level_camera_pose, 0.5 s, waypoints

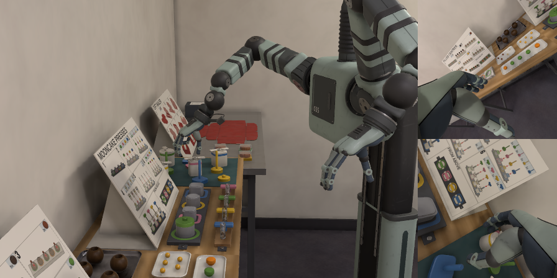R -78 513 1701, -2 100 -1, -96 -2 -29, 54, tips 13 6 105, 20 73 105, 5 73 105, -8 34 56. L 271 351 955, 0 100 0, 97 0 25, 81, tips 13 10 103, 18 -89 104, 3 -89 105, -11 -90 102. Base. Camera 625, 0 26 96, 100 2 0
R481628675498600499404498471054t500500500i500500500m500500500r500500500 L568588489500600500597500525081t500500500i500500500m500500500r500500500 B500500500

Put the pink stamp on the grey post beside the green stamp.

R481640714500600499406500467054
